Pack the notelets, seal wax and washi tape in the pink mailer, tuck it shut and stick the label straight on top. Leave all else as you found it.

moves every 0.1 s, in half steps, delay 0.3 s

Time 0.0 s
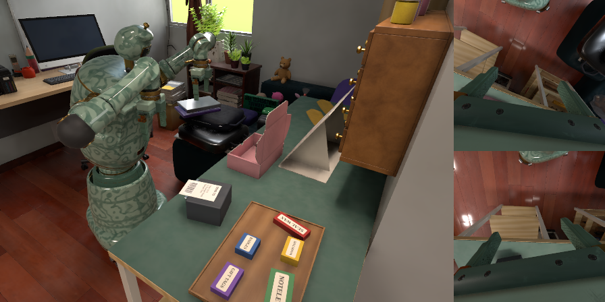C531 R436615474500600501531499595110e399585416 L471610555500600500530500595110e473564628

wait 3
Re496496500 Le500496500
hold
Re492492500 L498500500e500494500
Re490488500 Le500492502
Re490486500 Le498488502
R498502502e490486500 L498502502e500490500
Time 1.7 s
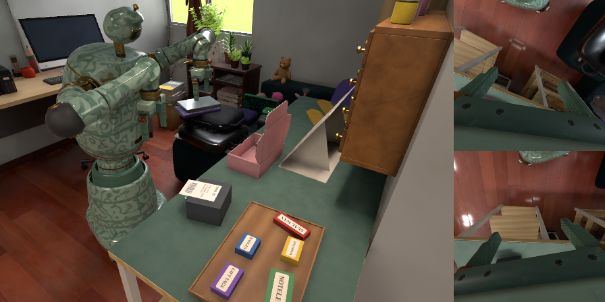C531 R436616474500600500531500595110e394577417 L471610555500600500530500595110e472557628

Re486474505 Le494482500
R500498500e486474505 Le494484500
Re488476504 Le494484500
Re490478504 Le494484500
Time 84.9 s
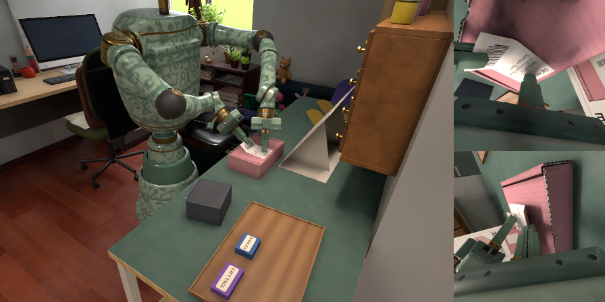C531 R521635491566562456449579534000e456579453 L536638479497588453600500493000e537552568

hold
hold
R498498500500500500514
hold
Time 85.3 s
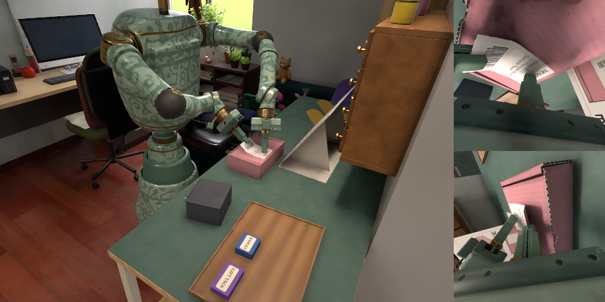C531 R520635491566561457449579534000e456579453 L536638479497588453600499494000e537553568

hold
hold
R496492504
R484480511
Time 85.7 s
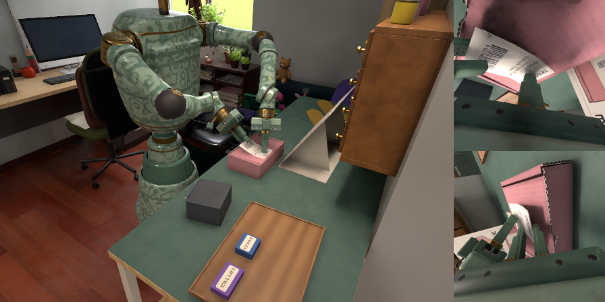C531 R520635492566561457449579534014e456579452 L536638479497588453600499494000e537553568

R474468503500500500536 L498508502
R471458481e485480475
R470454457e472464459 L496502502
R472450439 L490492504
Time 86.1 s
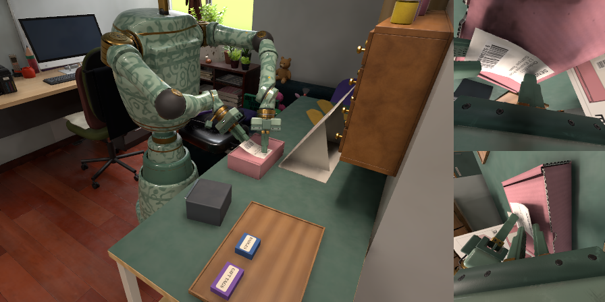C531 R519633493566562457449579534014e456579452 L536638479497588453600499494000e537553568

R471448433 L476486511
R471448433 L465490523e506482512
R476456443 L463504525e509498516
R482468459 L475516517e504508508
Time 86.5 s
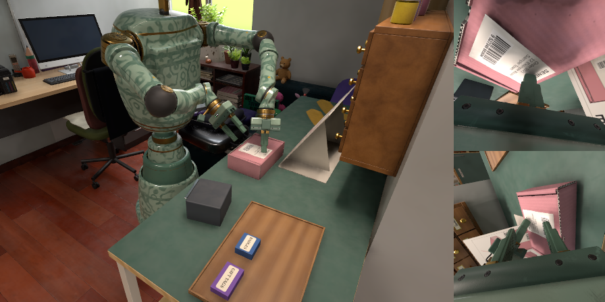C531 R512623485566562457449579534050e449573443 L535638480497588453600500493000e538552568

R489480474 L486518509e500508500
R496490488 L494510502e498504498
L494500502
L492486504
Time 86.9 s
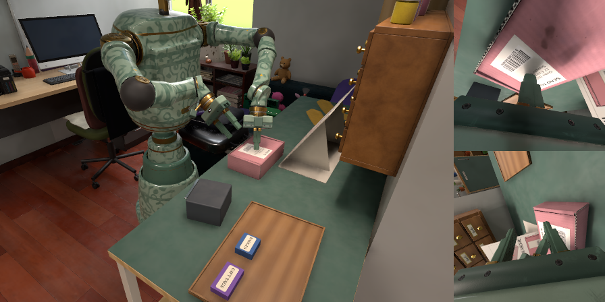C531 R507614472566562457449579534050e437564434 L528638484497588453600500493000e539550570

L486474509
L475474517
L467490521
L469510519
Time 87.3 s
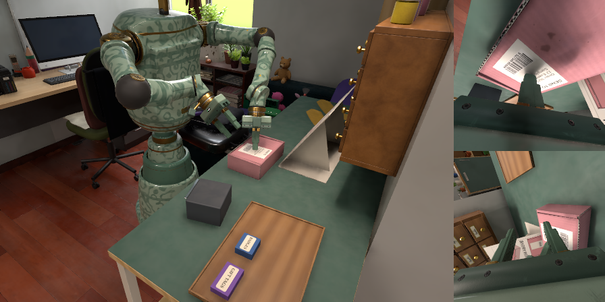C531 R506613470566562457449579534050e435563433 L527637485497588453600500493000e539549570

L479526515500500500500
L488528508
L494520504
L498510502
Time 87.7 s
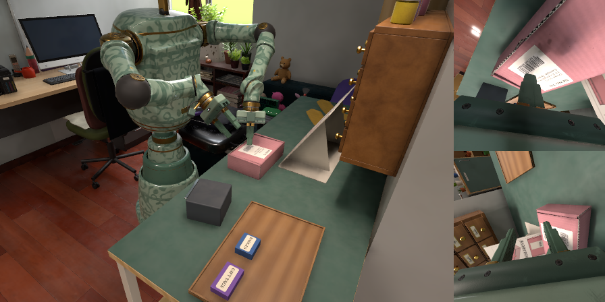C531 R506613471566561457449579534050e436563433 L521635489497588453600500493000e539545572

hold
hold
hold
hold
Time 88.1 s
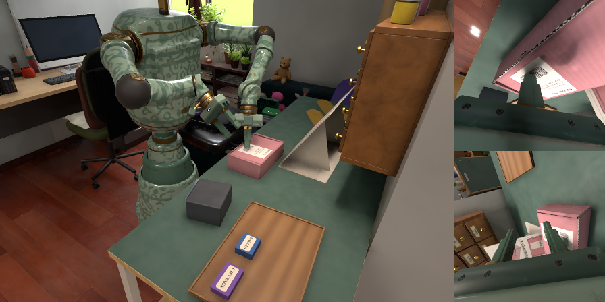C531 R506613471566561457449579534050e436563433 L520639490497588453600499493000e539548572

R502500500
hold
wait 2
L498486502
L500462506502500500540
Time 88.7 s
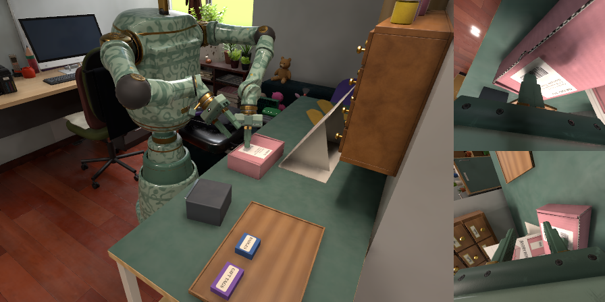C531 R507613471566561457449579534050e436563433 L520639490497588453600499493000e539548572

L515438519500500500540
L531430537500500500540
L548440552500500500520
L560452564
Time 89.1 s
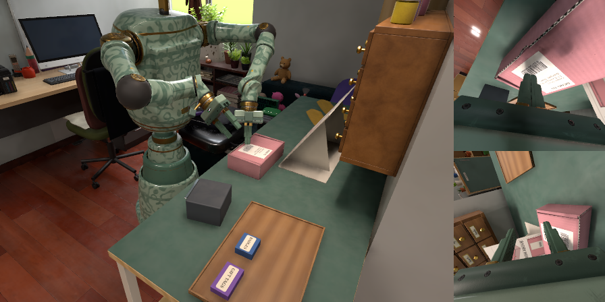C531 R507613470566562457449579534050e436563433 L520633491497588453600499493015e540545573

L563460566
L558464564
L548470552
L535478537
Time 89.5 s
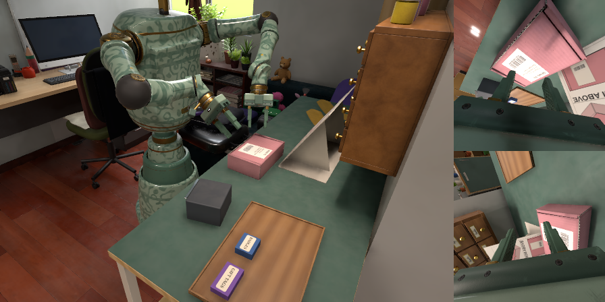C531 R507613471566562457449579534050e436563433 L532621503498588453600499494050e543536588

L519490517
hold
hold
hold
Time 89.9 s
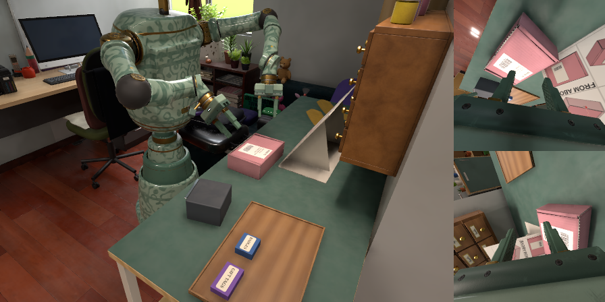C531 R507613471566561457449579534050e436563433 L541615512498588453600499494050e545534602

hold
hold
hold
hold
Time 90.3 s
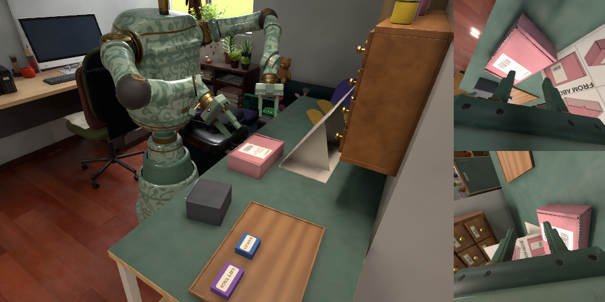C531 R507613471566562457449579534050e436563433 L541615512498588453600499494050e545534603

hold
hold
hold
hold
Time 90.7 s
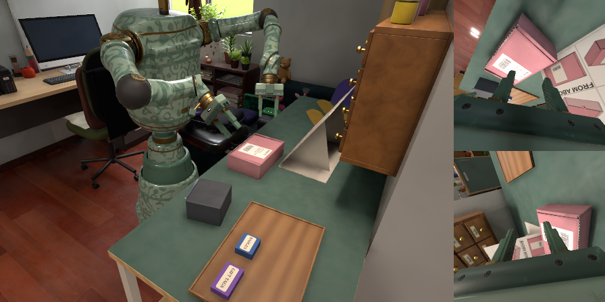C531 R507613471566562457449579534050e436563433 L541615512498588453600499494050e545534603

hold
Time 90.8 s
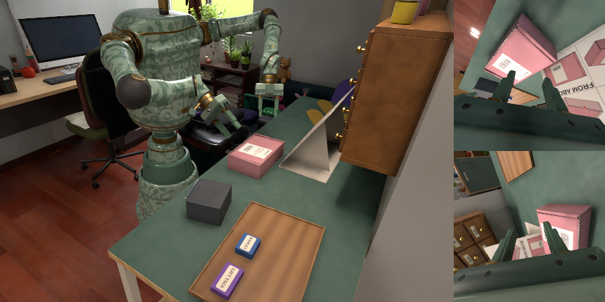C531 R507613471566562457449579534050e436563433 L541615512498588453600499494050e545534603

hold
hold
hold
L500498502
done
